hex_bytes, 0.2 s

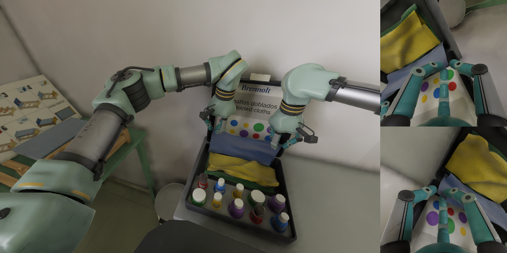R 310 360 382, 12 99 9, -94 9 32, 12, tips 0 -24 147, 8 4 147, -8 3 147. L 103 344 453, -4 99 15, -95 -8 31, 11, tips 0 22 146, 8 -4 146, -8 -3 147. Base. Head 20 36. Camera 479, 0 59 81, 100 0 0

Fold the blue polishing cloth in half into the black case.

8708118598088367E9F1180080080080080080080080080086B7F285080E838800F2F800800800800800800800800800800800800800800
